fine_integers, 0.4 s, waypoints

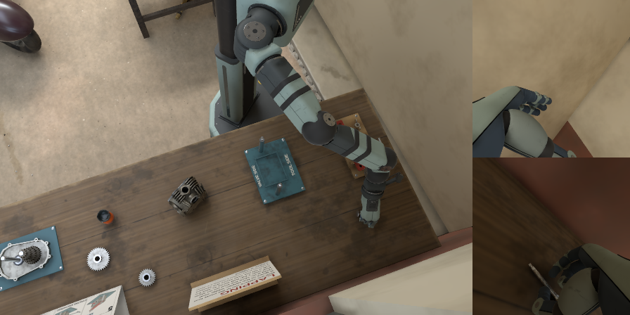R 605 -377 9, 0 0 -100, 49 -87 0, 8, tips 14 25 91, 15 54 92, 6 37 62, -8 34 56. L 425 119 553, 69 -71 -15, -72 -70 1, 81, tips 13 10 103, 18 -89 104, 3 -89 105, -11 -90 102. Base. Camera 375 -774 1335, -17 25 -95, 86 51 -2
60544,-37748,857,30359,7942,-5,814,1404,2457,9092,1474,5402,9165,552,3660,6231,-836,3360,5557,42547,11945,55308,19018,-7915,16209,8060,1260,1027,10332,1774,-8897,10428,335,-8946,10526,-1057,-9014,10208,0,0,0

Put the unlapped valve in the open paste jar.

59319,-38553,1205,30358,7943,-14,807,1413,2469,9123,1410,5464,9221,550,3663,6245,-838,3359,5567,42529,11904,55319,19015,-7921,16225,8060,1259,1026,10333,1774,-8897,10428,335,-8946,10526,-1057,-9014,10208,7,0,0
